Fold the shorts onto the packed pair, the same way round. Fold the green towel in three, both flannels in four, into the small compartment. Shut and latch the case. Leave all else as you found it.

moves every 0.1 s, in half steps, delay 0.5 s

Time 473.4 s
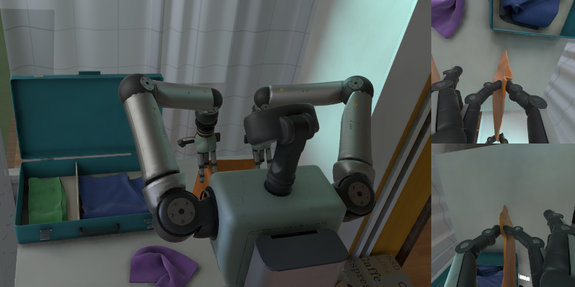C536 R571757583510599513527510404000t500489643i523577645m500505643r477589640e628658549 L520757568504599511474490596000t500510645i523422645m500493648r477413642e467656511

R507524470498500499500 L507524470
R507526470 L506526472
R506524472 L506526472
R507526470 L507526470
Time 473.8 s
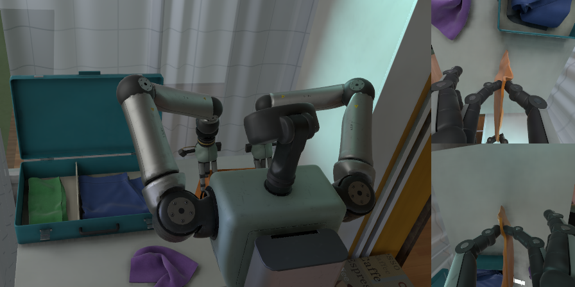C536 R572762577511599512527509404000t500489643i523577645m500505643r477589640e629660550 L521762563505599511474491596000t500510645i523422645m500493648r477413642e466657511

R507526470 L507526470
R506526472 L506528472497500501500
R506526472497500501500 L506526472
R508526473 L506526472
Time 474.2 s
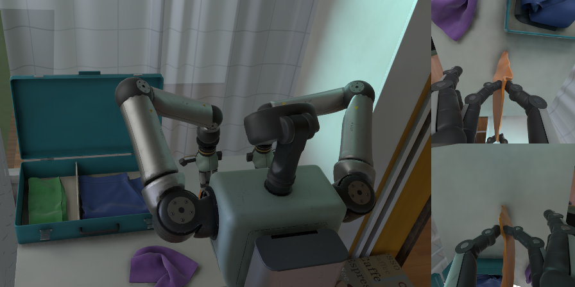C536 R574768571511599511527508404000t500489643i523577645m500505643r477589640e630663551 L523768556505599510474492596000t500510645i523422645m500493648r477413642e464660512

R508526473498500499500 L506526472
R506524472 L506526472498500499500
R506526469498500499500 L506526472
R506526472496500498500 L506526472496500498500e503518508
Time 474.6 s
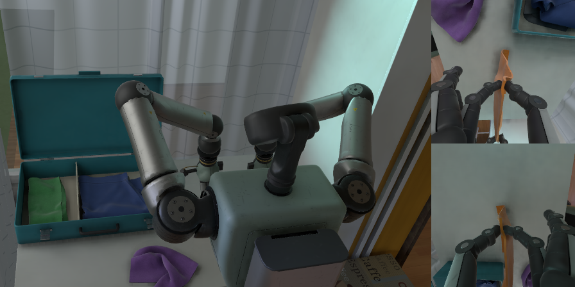C536 R576773565511599511527508404000t500489643i523577645m500505643r477589640e631666553 L524774551505599510474492596000t500510645i523422645m500493648r477413642e465663514

R506526472 L508526473496500498500e503516508
R506526472497500501500 L508526473496500498500e505516509
R506526472496500500500 L506526472
R507524475496502498500 L506526474498500499500
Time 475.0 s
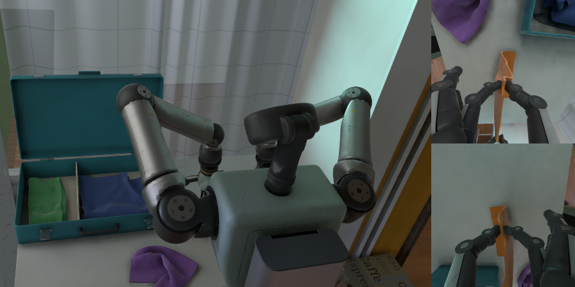C536 R578780559512599510527506404000t500489643i523577645m500505643r477589640e631669554 L526780545505600508474493596000t500510645i523422645m500493648r477413642e465667516

R507524475 L506526474496500498500
R505522476498500499500 L507522477
R503518479 L505518480498500499500
R504514482498500499500 L503514484
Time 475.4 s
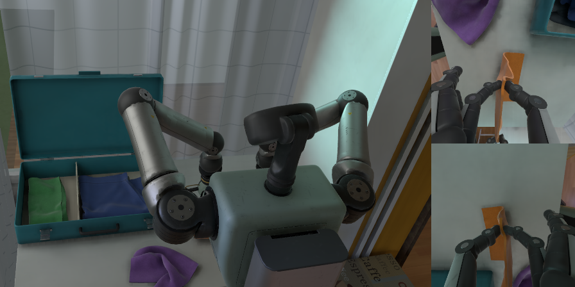C536 R579786554512599508527504404000t500489643i523577645m500505643r477589640e630674555 L527786539506600505474496596000t500510645i523422645m500492648r477413642e466670518

R504510486 L502510486498500499500
R502506490497500501500 L502508490
R502506492 L502506492
R501504494 L501504494
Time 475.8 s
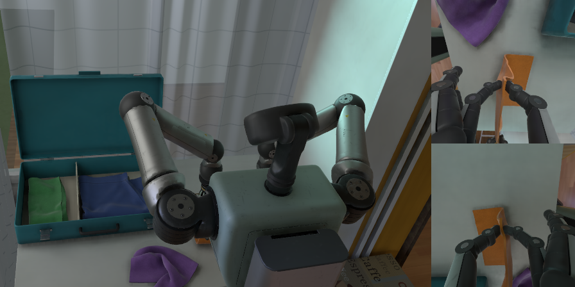C536 R580792549513599506526502404000t500489643i523577645m500505643r477589640e629678557 L529792534506600503474498597000t500510645i523422645m500492648r477413642e466674519

R500502496 L501502494
R500500496 L500502496
R500500496
hold
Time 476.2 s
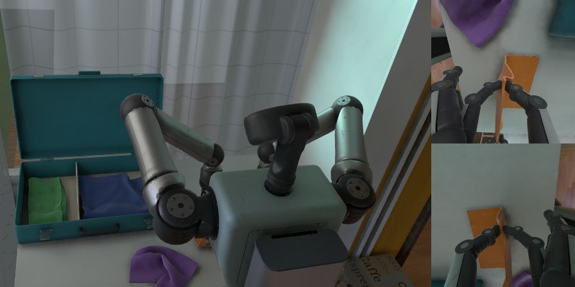C536 R581794546513599504527501404000t500489643i523577645m500505643r477589640e629680557 L529795532507600502474500597000t500510645i523422645m500492648r477413642e467677520

hold
hold
hold
hold
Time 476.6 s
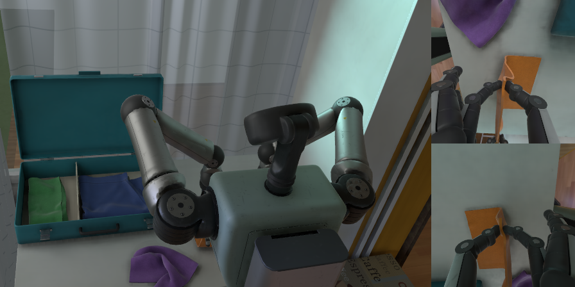C536 R581795545513599504526500404000t500489643i523577645m500505643r477589640e629681557 L530796531507600502474500597000t500510645i523422645m500492648r477413642e467677521

hold
hold
hold
hold
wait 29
